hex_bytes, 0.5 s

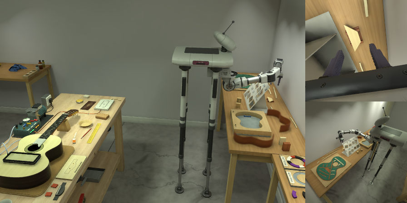R 1216 1081 2685, -6 100 -7, 96 4 -26, 59. Base. Camera 1256, 0 43 90, 100 1 0

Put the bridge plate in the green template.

6DA76EBFC78A8DF72D773800800800
